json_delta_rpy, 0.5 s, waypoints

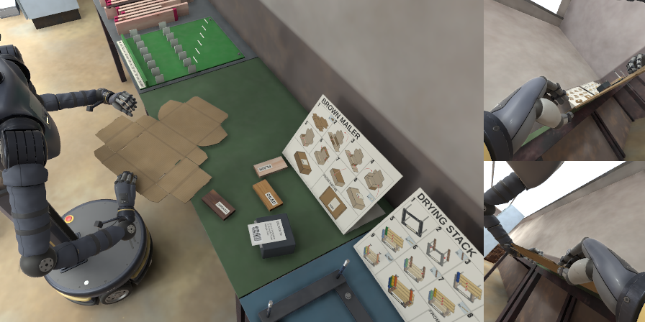R 278 -121 804, 37 88 -30, 11 28 95, 0, tips 15 40 124, 21 52 126, 2 52 125, -12 50 122, -27 49 110. L 408 216 813, 40 -84 -37, -16 33 -93, 25, tips 14 -27 124, 21 -67 125, 4 -67 126, -12 -68 122, -28 -70 109. Base. Camera 301 -1047 1933, 29 54 -79, 88 -48 0

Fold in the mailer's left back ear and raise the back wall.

{"right": {"position": {"x": 0.2, "y": 0.2, "z": -0.4}, "rotation": {"roll": -0.2, "pitch": 0.4, "yaw": 0.1}, "thumb": {"thumb_x": 5.8, "thumb_y": 39.9, "thumb_z": -24.6}, "index": {"index_x": -2.3, "index_y": -25.4, "index_z": -13.5}, "middle": {"middle_x": 2.7, "middle_y": -11.4, "middle_z": -6.2}, "ring": {"ring_x": 0.5, "ring_y": -6.0, "ring_z": -2.8}, "little": {"little_x": 0.3, "little_y": 0.7, "little_z": 0.0}}, "left": {"position": {"x": 22.6, "y": -34.0, "z": -6.7}, "rotation": {"roll": 0.1, "pitch": 0.2, "yaw": -2.4}, "grip": 0.15, "thumb": {"thumb_x": 1.0, "thumb_y": -6.0, "thumb_z": 0.0}, "index": {"index_x": 0.0, "index_y": 5.0, "index_z": 0.0}, "middle": {"middle_x": 0.0, "middle_y": 6.0, "middle_z": 0.0}, "ring": {"ring_x": 0.0, "ring_y": 5.0, "ring_z": 0.0}, "little": {"little_x": 0.0, "little_y": 6.0, "little_z": 0.0}}, "base": {"forward": -0.1, "left": 0.0, "turn_left": 0.0}}
